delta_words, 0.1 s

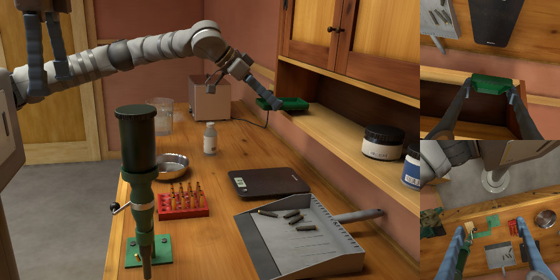R -280 116 612, 0 100 0, -11 0 99, 124. L 175 232 965, 74 66 10, -14 0 99, 84. Camera 497, 0 35 94, 100 -1 0

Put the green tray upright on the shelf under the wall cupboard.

R right 0 tipaway 0 L right 47 down 3 away 8 tipright 1 close 4
